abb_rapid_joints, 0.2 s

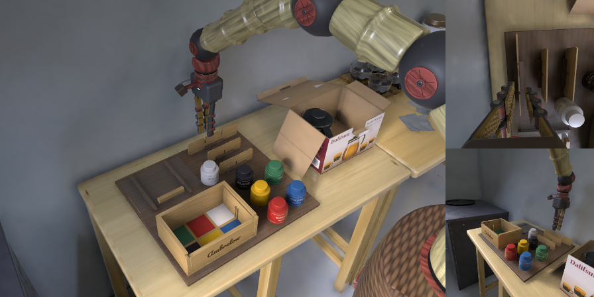R joints 12 56 17 55 0 52 94, 780 -161 838, -1 1 -100, -96 28 1, 20. Torso joints 262. Camera 144 580 1640, 45 -58 -67, -78 -62 1
MoveAbsJ [12.3,56.5,16.6,55.1,0.4,52.2,93.7], vmax, fine, tool0;
g_MoveTo 19.9;
Set_torso [262.4];

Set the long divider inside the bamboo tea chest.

MoveAbsJ [12.3,58.3,16.9,54.1,0.4,50.8,93.7], vmax, fine, tool0;
